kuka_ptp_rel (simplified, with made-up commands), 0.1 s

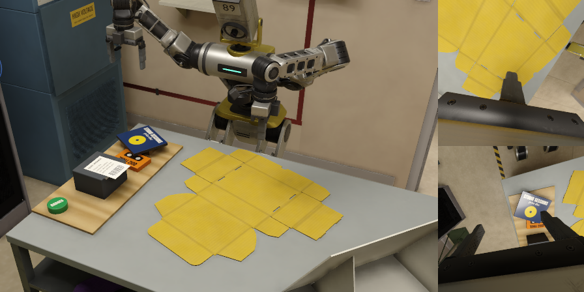R joints -25 139 52 86 -46 105 -145, 395 -260 281, 0 0 -100, 0 100 0, 110. L joints 136 36 -127 76 -55 95 -53, 490 264 188, 0 0 -100, -99 -15 0, 0. Torso joints 279. Camera 1663 676 933, -77 -36 -54, -43 90 1

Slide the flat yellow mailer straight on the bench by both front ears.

L: PTP_REL {A1 -2.87, A2 0.47, A3 0.62, A4 -3.44, A5 -1.87, A6 0.08, A7 7.67}
